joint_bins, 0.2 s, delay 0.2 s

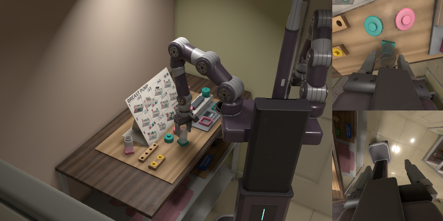R joints 3 14 0 148 0 18 -3, 288 -198 1140, 0 0 -100, 0 -100 0, 94. L joints 57 53 14 128 0 -16 -21, 198 399 943, 0 0 -100, 59 -81 0, 62. Torso joints 888. Base. Camera -1429 407 2250, 81 4 -58, 5 -100 0

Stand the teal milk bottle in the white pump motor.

128 128 128 128 128 128 128 255 128 130 128 126 128 127 128 168 128 128 128 128
